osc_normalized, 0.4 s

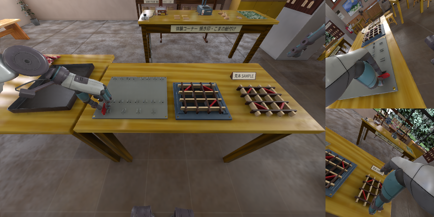R 593 -447 240, 0 0 -100, 100 0 0, 119, tips 21 -14 152, 30 130 154, 6 130 155. L 557 296 30, 1 -1 -100, -29 96 -1, 3, tips 21 -41 153, 24 -75 155, 9 -54 93. Base. Head 3 52. Camera 251 3 421, 61 3 -79, 4 -100 0

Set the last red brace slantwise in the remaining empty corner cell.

[0.000, 0.000, 0.000, 0.000, 0.000, 0.000, -1.00, 0.000, 0.000, 0.000, 0.000, 0.000, 0.000, 0.000, 0.000, 0.000, 0.000, 0.000, -0.007, 0.000, 0.000, 0.000, 1.00, -0.001, -0.041, 0.000, 0.005, 0.035, -0.002, 0.000, 0.000, 0.000, 0.000, 0.000, 0.000, 0.000, 0.000]
